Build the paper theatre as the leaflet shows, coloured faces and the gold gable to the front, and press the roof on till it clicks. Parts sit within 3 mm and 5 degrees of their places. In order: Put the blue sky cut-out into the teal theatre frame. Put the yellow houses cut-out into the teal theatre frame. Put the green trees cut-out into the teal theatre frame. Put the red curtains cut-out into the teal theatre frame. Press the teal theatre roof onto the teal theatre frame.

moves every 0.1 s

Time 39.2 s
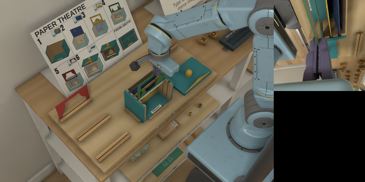C556 R515743433498600498431500573001e578648406

R498532499
R499533500
R500531500
R500525500
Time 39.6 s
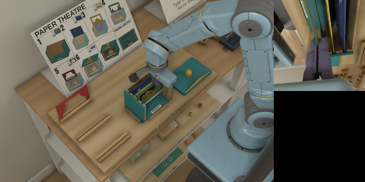C556 R515757432500600500431500573001e568651408

R500518500
R500511500
R500506500
R500502500
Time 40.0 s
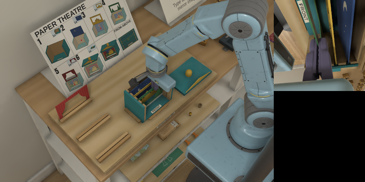C556 R515764432499600500431500573001e564653408

hold
hold
hold
R500501500500500500510
hold
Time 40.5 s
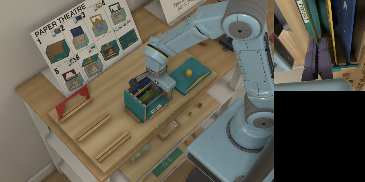C556 R515764432500600500431500573007e564653408

R500500500
hold
hold
hold
R500492500500500500512
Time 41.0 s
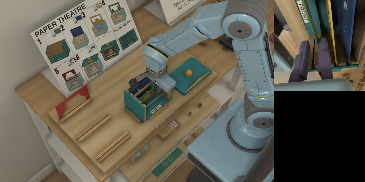C556 R515764432500600500431500573016e564653408

R499483500500500500528
R492479500
R481481499
R465489499
